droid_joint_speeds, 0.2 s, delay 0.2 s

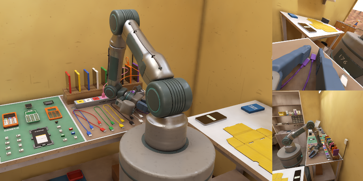R joints -21 54 112 -36 82 -11, 357 -27 24, -49 -82 -31, -87 50 6, 21. Torso joints 171. Base. Camera -764 213 622, 91 -11 -39, -11 -99 3

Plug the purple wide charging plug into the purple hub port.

[0.00, 0.00, 0.00, 0.00, 0.00, 0.00, 0.76, 0.000, 0.000, 0.000, 0.00]
